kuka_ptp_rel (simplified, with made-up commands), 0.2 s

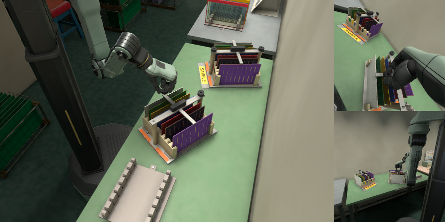R joints 70 3 136 34 -113 -36, 310 -299 211, 1 1 -100, 98 -22 1, 11, tips 20 35 148, 21 76 150, 8 54 76, -13 52 67. Torso joints 675. Base. Camera 91 -1026 901, 20 65 -73, 95 -31 -1

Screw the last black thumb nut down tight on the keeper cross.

PTP_REL {A1 4.50, A2 2.41, A3 -0.21, A4 -1.59, A5 -0.58, A6 3.09}
GRIP(0.0)
